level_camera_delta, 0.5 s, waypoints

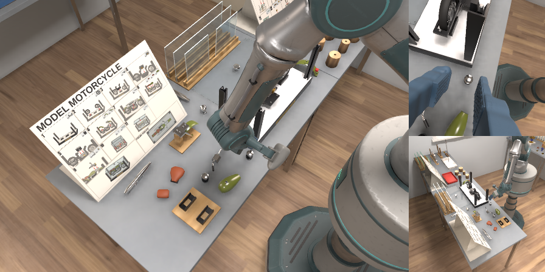R 122 812 514, 32 86 40, 78 -1 -62, 38. Base. Camera 1706, -2 83 55, 100 2 0

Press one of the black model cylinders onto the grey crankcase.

R502576498499499501500 B500500500
